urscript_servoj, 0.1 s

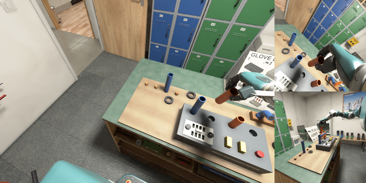R joints 76 72 -72 128 53 -59 49, 521 -185 296, 24 6 -97, 94 24 24, 24, tips 15 26 125, 24 65 126, 6 66 126, -10 42 56, -22 41 51. Torso joints 810. Base. Camera 122 24 664, 56 25 -79, 40 -92 0
servoj([1.3290, 1.2552, -1.2578, 2.2343, 0.9248, -1.0318, 0.8574])
rq_move(191)
set_thumb([0.015, 0.026, 0.125])
set_index([0.024, 0.065, 0.126])
set_middle([0.006, 0.066, 0.126])
set_ring([-0.010, 0.042, 0.056])
set_little([-0.022, 0.041, 0.051])
set_torso([0.810])
set_base([0.000, 0.000, 0.0000])

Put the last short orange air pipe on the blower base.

servoj([1.1985, 1.3485, -1.2992, 2.2445, 0.7978, -0.8684, 0.8832])
rq_move(231)
set_thumb([0.016, 0.040, 0.121])
set_index([0.023, 0.057, 0.124])
set_middle([0.006, 0.059, 0.123])
set_ring([-0.011, 0.043, 0.055])
set_little([-0.021, 0.041, 0.052])
